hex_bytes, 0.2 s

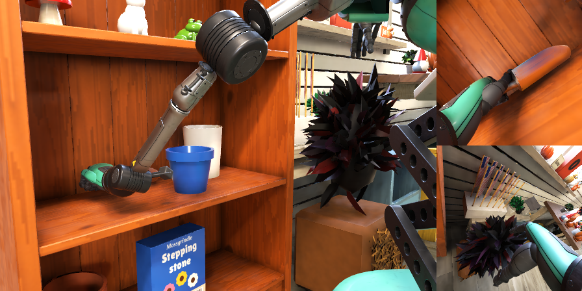R 409 -109 1080, 0 100 0, 1 0 100, 96, tips 15 -12 123, 21 106 124, 4 106 125, -13 107 122, -28 104 102. L -296 259 899, -41 77 49, 50 64 -59, 0, tips 63 -97 79, 22 -43 72, 5 -49 74, -12 -48 68, -29 -45 52. Camera 660, 0 15 99, 100 1 0

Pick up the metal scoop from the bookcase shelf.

7FF8008008008008000008008008008008008008008008008008008008008008007FF7C87AA800800800FFF8008008007FF7FF7F38007FF7F38008027F3800800800
